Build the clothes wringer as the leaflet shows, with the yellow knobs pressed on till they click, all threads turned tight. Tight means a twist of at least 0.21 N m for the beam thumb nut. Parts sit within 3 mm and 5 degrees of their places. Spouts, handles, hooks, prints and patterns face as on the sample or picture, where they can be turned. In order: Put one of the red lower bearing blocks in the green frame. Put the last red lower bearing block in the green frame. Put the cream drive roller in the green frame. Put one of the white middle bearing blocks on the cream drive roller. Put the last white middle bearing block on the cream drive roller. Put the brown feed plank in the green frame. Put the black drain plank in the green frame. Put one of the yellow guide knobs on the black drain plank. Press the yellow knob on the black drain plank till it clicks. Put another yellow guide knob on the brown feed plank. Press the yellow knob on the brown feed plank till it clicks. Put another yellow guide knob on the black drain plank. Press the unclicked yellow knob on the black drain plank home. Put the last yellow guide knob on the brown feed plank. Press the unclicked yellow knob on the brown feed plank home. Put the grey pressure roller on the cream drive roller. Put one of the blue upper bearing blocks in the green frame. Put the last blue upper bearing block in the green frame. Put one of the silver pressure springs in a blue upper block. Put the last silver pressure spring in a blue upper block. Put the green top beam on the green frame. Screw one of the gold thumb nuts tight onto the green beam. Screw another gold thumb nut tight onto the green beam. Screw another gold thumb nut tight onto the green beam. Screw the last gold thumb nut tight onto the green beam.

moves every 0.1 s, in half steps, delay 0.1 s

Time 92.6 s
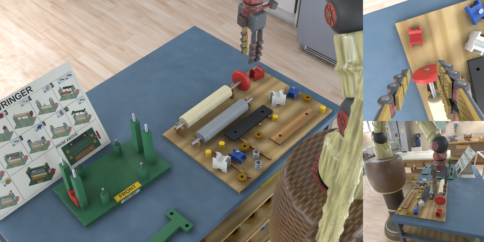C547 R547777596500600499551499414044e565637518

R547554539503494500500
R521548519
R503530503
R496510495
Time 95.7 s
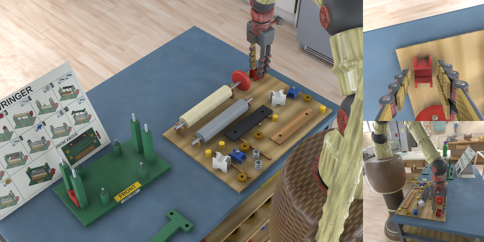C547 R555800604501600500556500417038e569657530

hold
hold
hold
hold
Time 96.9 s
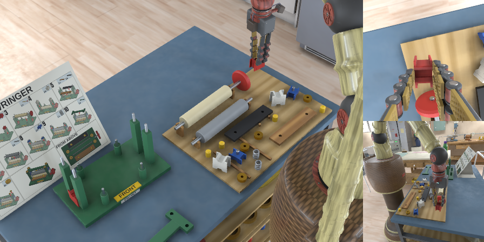C547 R551782601500600501553500415029e568641521

R417442423497526500500
R411456415499534498500
R409460416500538500500
R411462415498540501500
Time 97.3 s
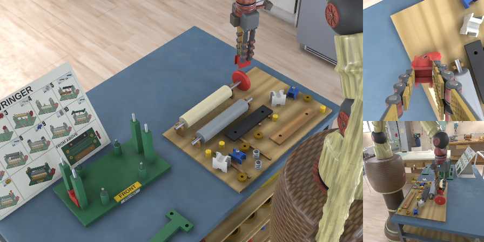C547 R536772587500600501538500407029e561632513

R411462412498542501500
R410460414498546501500
R410460414498546501500
R408462415498548501500
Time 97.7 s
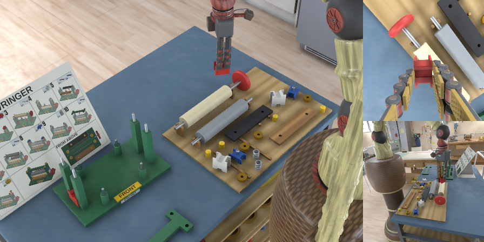C547 R517764569500600501507501400029e553623500

R408462415498548501500
R410462414498548501500
R411462415498546501500
R409462416498546501500
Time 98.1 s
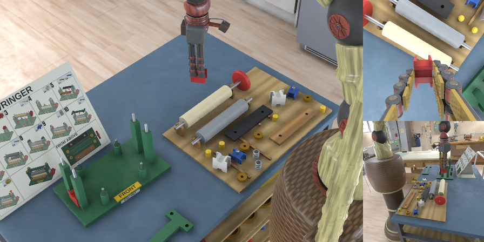C547 R496756549500600501469501405029e544616486

R411462415498544501500
R411462415498542501500
R411460418498540501500
R411464418498536501500
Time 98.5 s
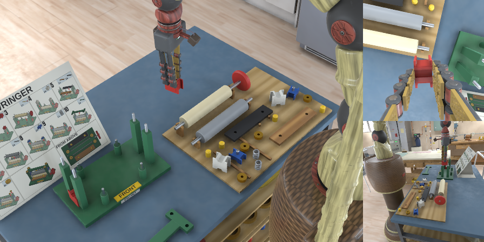C547 R476748531500600501441501419029e537613475

R412472417498530501500
R420504423498524501500
R433540436498516501500
R463570463498508501500
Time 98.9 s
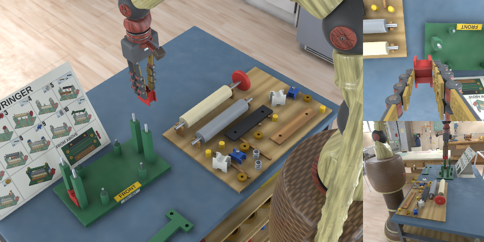C547 R458746514501600500426501433029e528615469

R488576489
R504564502
R507542502
R504518499
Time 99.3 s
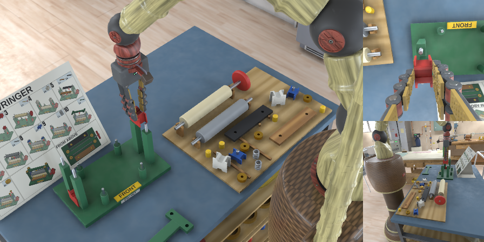C547 R454760511501600500424500435029e523621471

hold
hold
hold
hold
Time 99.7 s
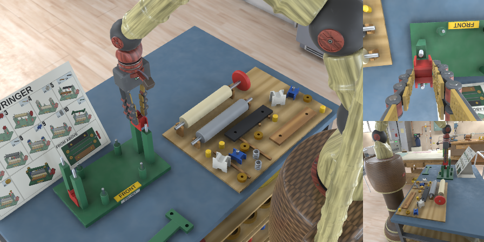C547 R455763511500600500424500435029e522623471

hold
R504496502
R508496504
hold
